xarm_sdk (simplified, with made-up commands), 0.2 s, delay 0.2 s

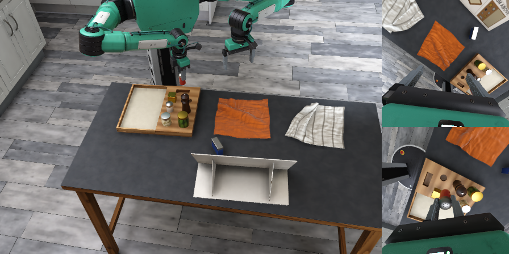R 418 -38 213, 0 -1 -100, 99 14 0, 29. L 602 168 355, 0 0 -100, 0 -100 0, 110. Base. Camera 1762 -394 1363, -65 18 -74, 33 94 -6
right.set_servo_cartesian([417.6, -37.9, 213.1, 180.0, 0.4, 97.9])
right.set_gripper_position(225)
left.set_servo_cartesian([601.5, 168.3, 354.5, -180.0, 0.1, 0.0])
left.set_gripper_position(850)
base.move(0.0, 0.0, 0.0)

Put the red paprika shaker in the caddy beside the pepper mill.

right.set_servo_cartesian([409.2, -15.3, 133.0, 179.8, 0.2, 112.9])
right.set_gripper_position(149)
left.set_servo_cartesian([601.7, 167.9, 354.4, -180.0, 0.1, 0.0])
base.move(0.1, 0.0, 0.0)
